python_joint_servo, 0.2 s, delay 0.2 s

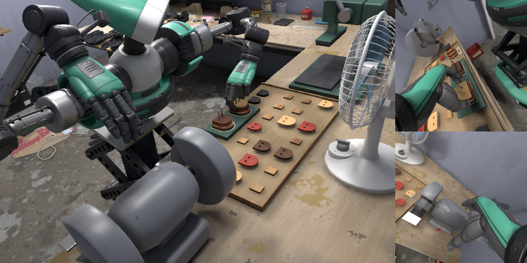R joints 144 79 -77 109 -84 105 -149, 421 -347 290, -1 0 -100, 100 0 -1, 96, tips 15 -12 123, 21 106 124, 4 106 125, -13 107 122, -28 104 102. L joints 117 80 -90 132 124 -68 -39, 364 155 63, 0 -2 -100, -3 100 -2, 46, tips 14 -14 125, 23 -74 126, 6 -76 125, -10 -43 56, -22 -42 51. Torso joints 158. Base. Camera 919 -663 637, -56 61 -57, 78 62 -11
right.servo_j([2.508, 1.372, -1.350, 1.905, -1.467, 1.828, -2.595])
right.gripper.move(0.096)
right.move_thumb(0.015, -0.012, 0.123)
right.move_index(0.021, 0.106, 0.124)
right.move_middle(0.004, 0.106, 0.125)
right.move_ring(-0.013, 0.107, 0.122)
right.move_little(-0.028, 0.104, 0.102)
left.servo_j([2.043, 1.395, -1.571, 2.297, 2.161, -1.179, -0.678])
left.gripper.move(0.046)
left.move_thumb(0.014, -0.014, 0.125)
left.move_index(0.023, -0.074, 0.126)
left.move_middle(0.006, -0.076, 0.125)
left.move_ring(-0.010, -0.043, 0.056)
left.move_little(-0.022, -0.042, 0.051)
torso.move(0.158)
base.move(0.000, 0.000, 0.000)

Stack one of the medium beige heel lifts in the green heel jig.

left.servo_j([2.049, 1.370, -1.559, 2.260, 2.174, -1.197, -0.681])
left.gripper.move(0.057)
left.move_thumb(0.014, -0.008, 0.124)
left.move_index(0.023, -0.083, 0.126)
left.move_middle(0.006, -0.083, 0.125)
left.move_ring(-0.010, -0.042, 0.057)
left.move_little(-0.021, -0.041, 0.052)
